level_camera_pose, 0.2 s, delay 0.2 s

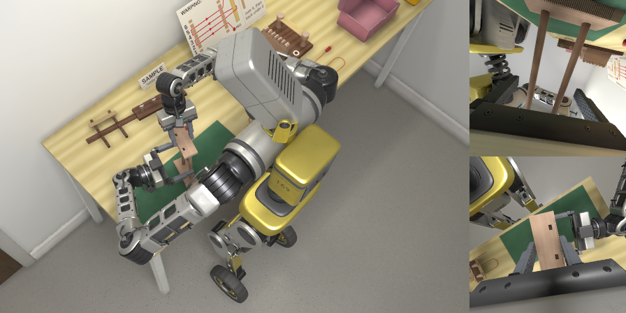R -80 1311 732, 16 94 -30, -88 0 -47, 46. L -83 1432 726, 89 0 46, -46 0 89, 110. Base. Camera 1557, 6 89 46, 100 -6 0
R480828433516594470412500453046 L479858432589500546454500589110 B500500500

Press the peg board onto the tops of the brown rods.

R480828433516594470412500453035 L482858433588500547453500588110
